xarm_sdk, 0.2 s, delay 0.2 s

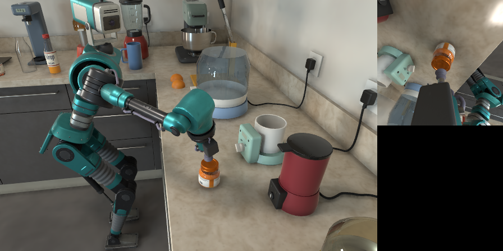R 404 -607 92, 23 21 -95, -90 -33 -29, 0. Camera 276 -1153 530, 12 85 -51, 99 -14 -1
arm.set_servo_cartesian([404.2, -607.0, 92.0, -163.0, 6.2, -67.9])
arm.set_gripper_position(0)

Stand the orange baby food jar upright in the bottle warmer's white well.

arm.set_servo_cartesian([410.8, -598.9, 66.6, -162.9, 6.1, -67.9])
